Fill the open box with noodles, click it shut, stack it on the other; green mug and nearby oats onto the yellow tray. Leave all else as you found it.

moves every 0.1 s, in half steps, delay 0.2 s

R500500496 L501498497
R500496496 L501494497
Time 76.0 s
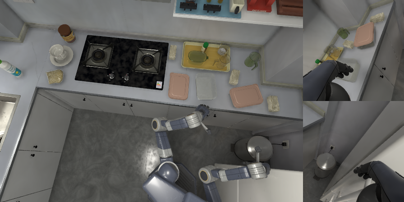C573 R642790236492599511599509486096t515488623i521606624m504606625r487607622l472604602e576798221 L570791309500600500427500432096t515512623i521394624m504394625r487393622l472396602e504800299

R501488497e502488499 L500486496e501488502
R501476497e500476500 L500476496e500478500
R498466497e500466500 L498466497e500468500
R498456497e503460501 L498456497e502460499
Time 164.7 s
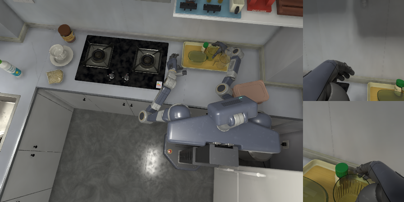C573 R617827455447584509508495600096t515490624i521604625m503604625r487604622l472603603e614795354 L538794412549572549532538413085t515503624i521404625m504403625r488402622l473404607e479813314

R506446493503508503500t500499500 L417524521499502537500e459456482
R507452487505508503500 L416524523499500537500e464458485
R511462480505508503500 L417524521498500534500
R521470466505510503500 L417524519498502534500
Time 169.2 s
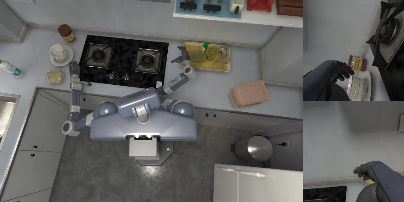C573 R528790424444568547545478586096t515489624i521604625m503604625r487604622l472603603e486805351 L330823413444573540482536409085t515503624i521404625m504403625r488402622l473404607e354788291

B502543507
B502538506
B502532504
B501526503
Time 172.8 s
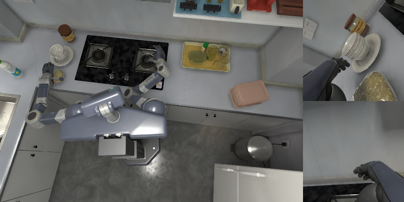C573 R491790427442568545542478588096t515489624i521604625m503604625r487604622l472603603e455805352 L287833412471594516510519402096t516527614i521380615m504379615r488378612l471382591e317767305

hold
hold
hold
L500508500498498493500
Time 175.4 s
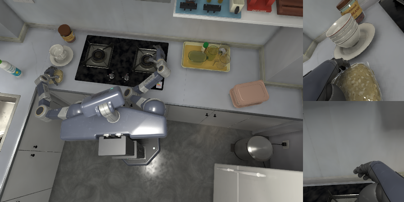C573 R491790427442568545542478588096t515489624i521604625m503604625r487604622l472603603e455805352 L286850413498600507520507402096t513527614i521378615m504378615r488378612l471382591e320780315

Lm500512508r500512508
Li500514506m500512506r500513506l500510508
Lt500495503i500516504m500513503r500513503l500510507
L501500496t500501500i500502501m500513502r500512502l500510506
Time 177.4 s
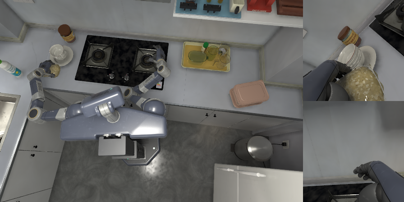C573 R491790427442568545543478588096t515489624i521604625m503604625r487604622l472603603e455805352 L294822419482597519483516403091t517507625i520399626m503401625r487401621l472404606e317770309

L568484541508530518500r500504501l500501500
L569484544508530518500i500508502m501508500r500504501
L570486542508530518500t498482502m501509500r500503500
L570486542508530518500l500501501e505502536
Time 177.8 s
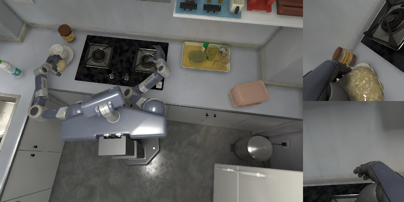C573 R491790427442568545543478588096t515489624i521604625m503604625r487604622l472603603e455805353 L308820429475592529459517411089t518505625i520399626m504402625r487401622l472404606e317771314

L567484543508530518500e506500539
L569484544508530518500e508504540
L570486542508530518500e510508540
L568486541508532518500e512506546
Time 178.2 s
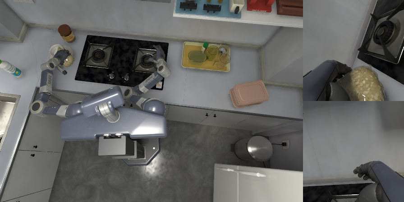C573 R491790427442568545542478588096t515489624i521604625m503604625r487604622l472603603e455805352 L323817440470586541437514424089t518505625i520400626m504402625r487401621l472404607e319771322

L567486543508532518500e515508549
L567486543509530516500e517508550
L564486540509528516500e518506548
L550486530508522514500e516502543
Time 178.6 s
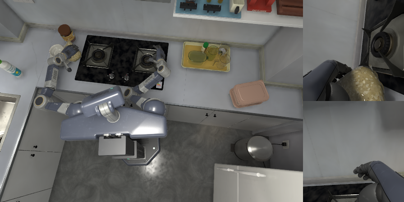C573 R491790427442568545542478588096t515489624i521604625m503604625r487604622l472603603e455805352 L337814450470580553419509441089t518505625i520400626m504402625r487401621l472405607e322772332

L537490521505516510500r500504501
L520492510502508505500
Lr500503501
hold
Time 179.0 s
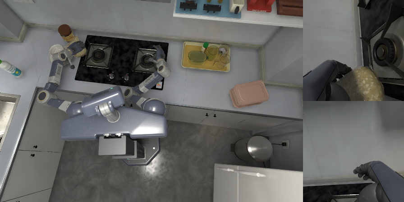C573 R491790427442568545543478588096t515489624i521604625m503604625r487604622l472603603e455805352 L344813455471576558414505450088t518505625i520400626m504402625r487401622l472405607e324773338

Lr500502500
hold
hold
L503498497
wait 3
B500497497
B499487487
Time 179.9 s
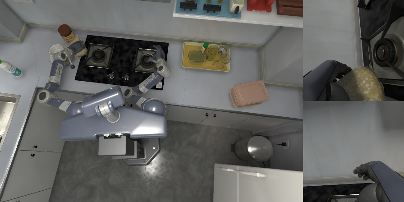C573 R491790427442568545542478588096t515489624i521604625m503604625r487604622l472603603e455805352 L344813455471576558414505450088t518504625i520400626m504402625r487401621l472405607e324773338

B498473474
B497460461
B495450451
B494443445
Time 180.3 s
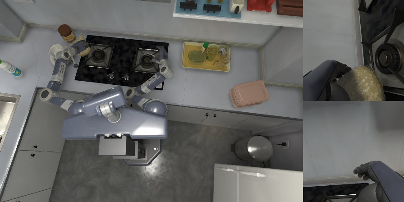C573 R510789423446568549549477584096t515489624i521604625m503604625r487604622l472603603e470805351 L365813461476577560410506456088t518504625i520400626m504402625r487401621l472405607e339772346

B494441442
B494442442
B494446445
B495452453
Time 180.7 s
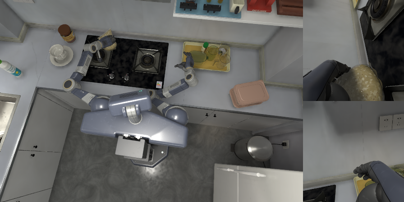C573 R555790408454568557561478576096t515489624i521604625m503604625r487604622l472603603e506805342 L417813469485576563404505471088t518504625i520400626m504402625r487401621l472405607e376773361

B496463463
B498475475
B499489488
B503493491
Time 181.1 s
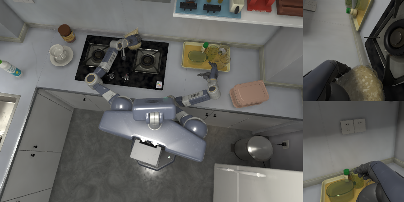C573 R592790389462568563571478567096t515489624i521604625m503604625r487604622l472603603e529805333 L464812468493576564401504484088t518504625i520400626m504402625r487401621l472405607e402773366

B509486482
B515472466
B520460452
B523451442
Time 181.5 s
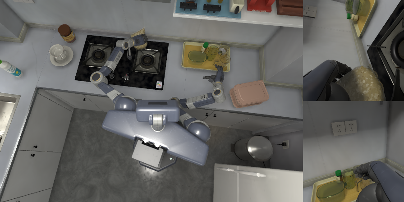C573 R597789387466569564573477564096t515489624i521604625m504604625r487604622l472603603e540805332 L472813471497576565401506488088t518504625i520400626m504402625r487401621l472405607e415773373

B525446437
L495494493 B525446437
B524451441
B520458448
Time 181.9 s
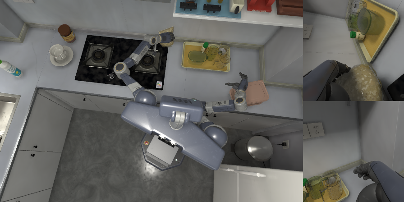C573 R644790368477568570584478549096t515489624i521604625m504604625r487604622l472603603e575805325 L536813473508576564400505507088t518504625i520400626m504402625r487401621l472405607e459772388

B516467459
B511478473
B505490488
hold
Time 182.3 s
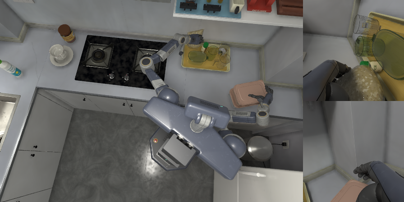C573 R675790345488568572591478536096t515489624i521604625m503604625r487604622l472603603e597805316 L585813466517576562402505521088t518504625i520400626m504402625r487401621l472405607e490773393

hold
hold
hold
hold
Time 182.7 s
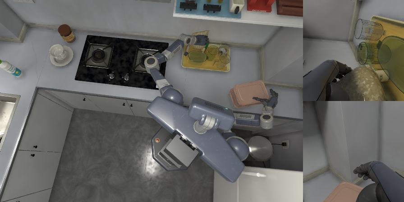C573 R673789346489568572591477536096t515489624i521604625m504604625r487604622l472603603e597805315 L584813466518576562403505522088t518504625i520400626m504403625r487401621l472405607e491773393

hold
hold
hold
hold
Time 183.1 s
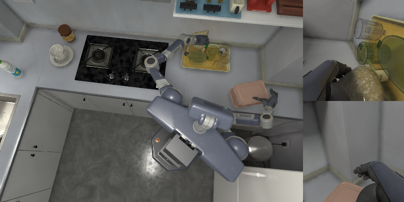C573 R675790345488568572591478535096t515489624i521604625m504604625r487604622l472603603e597805315 L586813466518576562403505522088t518504625i520400626m504402625r487401621l472405607e491773393

hold
hold
L490504508502502499500
L477512522504504499500
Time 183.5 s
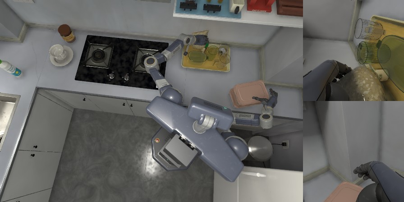C573 R675790345488568572591478536096t515489624i521604625m504604625r487604622l472603603e597805315 L585813466518576562403505522088t518504625i520400626m504402625r487401621l472405607e491773393

L469516531504504499500
L470516533504504500500
L477522524
L486530514500502500500
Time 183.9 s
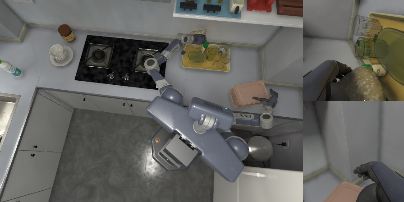C573 R675790345488568572591478536096t515489624i521604625m504604625r487604622l472603603e597805315 L580817473520575563403505525088t518504625i520400626m504403625r487401621l472405607e493778393

L493538505e515520500
L497546499498500501500e514518499
L500548496e514520499
L500548496498500501500
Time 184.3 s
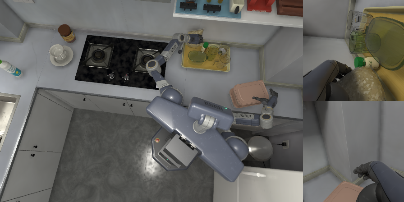C573 R675790345488568572591478536096t515489624i521604625m504604625r487604622l472603603e597805315 L578826475521575562404505526088t518504625i520400626m504403625r487401621l472405607e495783392

L499544496496500501500
L500536496493500503500
L501526497488500503500
L500520496484500504500
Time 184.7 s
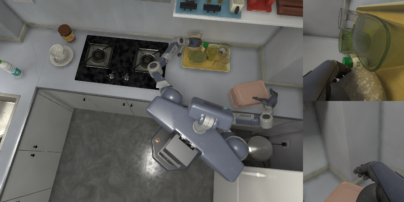C573 R675790345488568572591478536096t515489624i521604625m504604625r487604622l472603603e597805315 L578836475520578560404505526088t518504625i520400626m504403625r487401621l472405607e499787392

L500518496483500505500
L499518498483500505500
L499516498484500504500
L500512496486500503500
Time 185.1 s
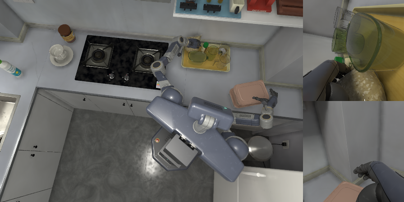C573 R675790345488568572591478536096t515489624i521604625m504604625r487604622l472603603e597805315 L578842475518585549403505525088t518504625i520400626m504403625r487401621l472405607e506786394

L500506496492500501500
L500498496
hold
hold
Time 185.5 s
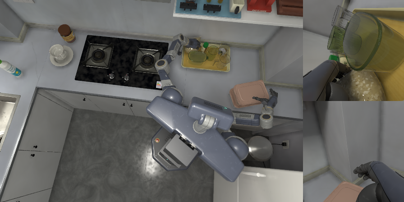C573 R675790345488568572591478536096t515489624i521604625m504604625r487604622l472603603e597805315 L578844475517589543403506525088t517504625i520400626m504403625r487401621l472405607e510785395

L500498496498500501500
L500500496496500501500t498491501i501502500m500502500r500499500l500497498
L500498496496500501500t498505498i501494497m500492498r500491498l500491495
L500498496t498514495i501489495m500486497r500487497l500488493
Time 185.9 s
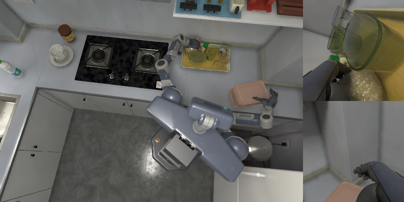C573 R675790345488568572591478536096t515489624i521604625m504604625r487604622l472603603e597805315 L578844474516590541403506525089t517505625i520399626m504402625r487400621l472404607e511785395

L500498496498500501500t498513494i501490495m500487496r500488497l500490494
Lm500492498r500494498l500493495
Lt500503498
Lt502501500
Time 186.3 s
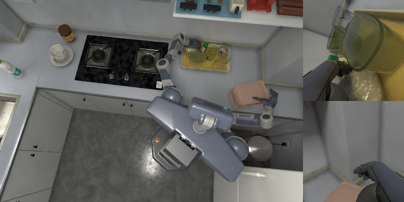C573 R675790345488568572591478536096t515489624i521604625m504604625r487604622l472603603e597805315 L578845474516590540403506525096t515519619i521388620m504387621r487386618l472391599e513784396

L501498497
Lt500500501
Lt498500500i500500501
L500494494
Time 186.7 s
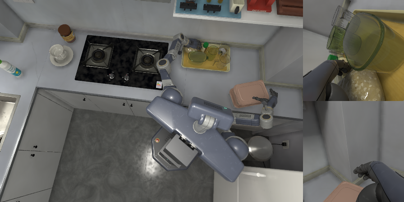C573 R675790345488568572591478536096t515489624i521604625m504604625r487604622l472603603e597805315 L578845474516590540403506525096t517520619i521387620m504386621r487386618l472389597e513784396

L498484490
L497472488i500501500
L497464486
L496462484e475482501
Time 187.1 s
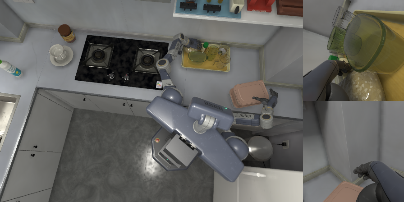C573 R675790345488568572591478536096t515489624i521604625m504604625r487604622l472603603e597805315 L578842473516590540403506525096t515519619i521387620m504386621r487386618l472389597e510784395

L495458483
L496450478502500499500
L493438471504500499500
L488426464506500498500e442472489
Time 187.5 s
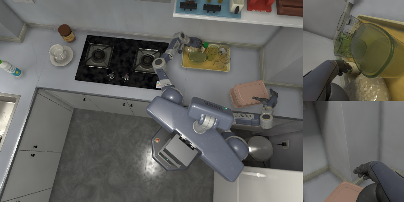C573 R675790345488568572591478536096t515489624i521604625m504604625r487604622l472603603e597805315 L577833470516590541403506525096t515519619i521387620m504386621r487386618l472389597e502780395

L481422452511502496500
L478426438514504492500
L475430426515504490500
L473434420517506489500e421494452
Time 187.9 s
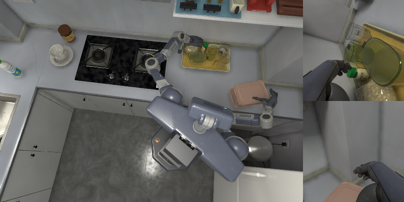C573 R675790345488568572591478536096t515489624i521604625m504604625r487604622l472603603e597805315 L574819462518587546404507526096t515519619i521387620m504386621r487386618l472389597e486776390

L472436419520506490500e426492448
L472436419520506490500e435498444
L474436422517506489500e446502446
L476444430515506490500e453504447
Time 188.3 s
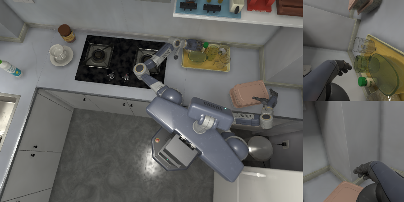C573 R675790345488568572591478536096t515489624i521604625m504604625r487604622l472603603e597805315 L568804446526578557405510530096t515519619i521387620m504386621r487386618l472389597e469775378

L482458445512504493500
L490470463509504496500
L495486483
L500496494
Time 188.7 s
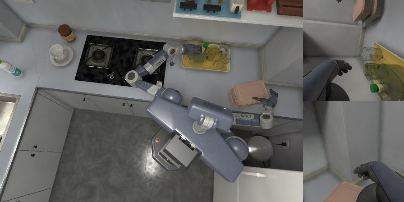C573 R675790345488568572591478536096t515489624i521604625m504604625r487604622l472603603e597805315 L563793433533569564407512535096t515519619i521387620m504386621r487386618l472389597e461775368

hold
L500498496
hold
hold
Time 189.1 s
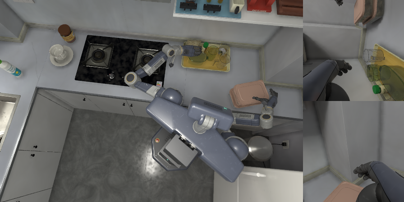C573 R675790345488568572591478536096t515489624i521604625m504604625r487604622l472603603e597805315 L563792432534568565407512536096t515519619i521387620m504386621r487386618l472389597e460776368

hold
hold
hold
hold
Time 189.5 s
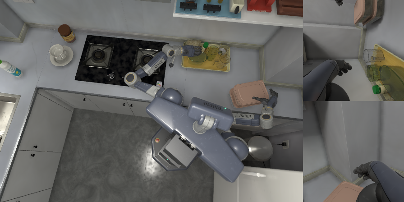C573 R675790345488568572591478536096t515489624i521604625m504604625r487604622l472603603e597805315 L563792432534568565407512536096t515519619i521387620m504386621r487386618l472389597e460776368

hold
hold
hold
hold
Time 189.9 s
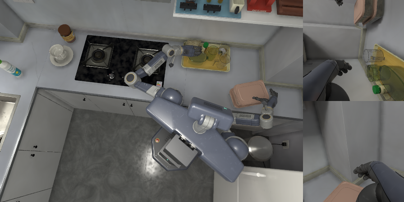C573 R675790345488568572591478536096t515489624i521604625m504604625r487604622l472603603e597805315 L563792432534568565407512536096t515519619i521387620m504386621r487386618l472389597e460776368

done
